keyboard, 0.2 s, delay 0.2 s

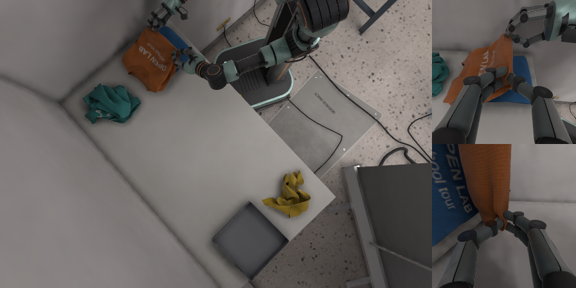R -251 1181 604, -71 27 -65, -18 -96 -19, 0, tips 0 -8 144, 12 6 147, -12 7 146. L -152 1179 486, -67 49 57, 68 8 73, 0, tips 0 12 145, 12 -3 147, -12 -5 147. Base. Camera 1322, 0 99 10, 100 0 0

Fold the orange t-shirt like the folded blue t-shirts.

R> d4 f9 w5 i2 l1 L> d5 f9 w7 i3 l3
